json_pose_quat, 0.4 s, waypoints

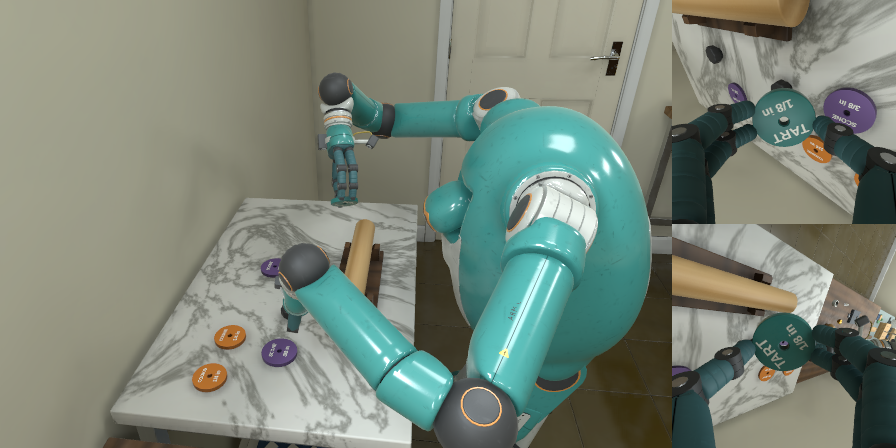R 364 -5 228, -13 64 -76, -31 70 64, 49, tips 0 -34 145, 12 32 146, -12 31 146. L 427 202 116, 22 -61 -76, 5 79 -62, 49, tips 0 34 145, 12 -33 146, -12 -32 146. Base. Camera 234 934 721, 13 -85 -51, -99 -14 -3
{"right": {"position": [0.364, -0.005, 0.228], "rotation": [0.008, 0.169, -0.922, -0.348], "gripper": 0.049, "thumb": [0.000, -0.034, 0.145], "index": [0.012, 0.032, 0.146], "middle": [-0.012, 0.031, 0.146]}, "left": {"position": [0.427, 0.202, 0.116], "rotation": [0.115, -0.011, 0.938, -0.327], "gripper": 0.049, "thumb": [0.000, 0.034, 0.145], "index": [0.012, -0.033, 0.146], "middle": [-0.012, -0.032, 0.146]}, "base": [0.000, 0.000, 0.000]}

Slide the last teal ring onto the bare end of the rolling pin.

{"right": {"position": [0.378, -0.105, 0.228], "rotation": [0.145, -0.006, -0.870, -0.472], "gripper": 0.034, "thumb": [0.000, -0.025, 0.144], "index": [0.012, 0.025, 0.145], "middle": [-0.012, 0.026, 0.146]}, "left": {"position": [0.374, 0.255, 0.111], "rotation": [-0.018, -0.158, 0.842, -0.515], "gripper": 0.034, "thumb": [0.000, 0.025, 0.143], "index": [0.012, -0.025, 0.145], "middle": [-0.012, -0.026, 0.145]}}
